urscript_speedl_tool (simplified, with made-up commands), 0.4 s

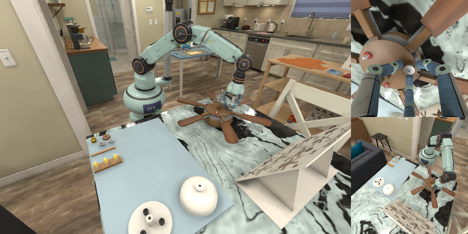R 316 474 793, -10 99 -1, 70 7 -71, 33, tips 0 -25 147, 22 12 146, -21 12 146. Base. Camera 574, 0 57 82, 100 0 0

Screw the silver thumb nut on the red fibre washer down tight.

speedl(in_tool([-0.002, -0.002, 0.001, -0.19, 0.13, -0.81]), a=5)
rq_move(195)
set_thumb([0.000, 0.000, 0.000])
set_index([0.000, 0.000, 0.000])
set_middle([0.000, 0.000, 0.000])
set_base([0.000, 0.000, 0.000])
